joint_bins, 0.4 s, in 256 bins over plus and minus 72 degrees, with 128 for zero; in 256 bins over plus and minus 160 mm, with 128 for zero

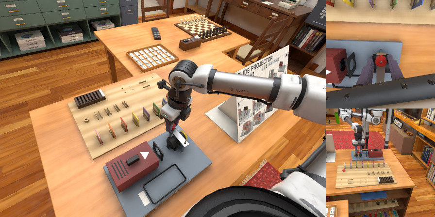R joints 82 99 -98 129 -88 77 -166, 595 -118 99, 0 1 -100, 53 -84 -1, 32. Torso joints 665. Base. Camera 289 61 578, 61 -27 -75, -31 -95 9

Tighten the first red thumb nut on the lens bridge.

128 128 128 128 128 128 127 28 128 128 128 128
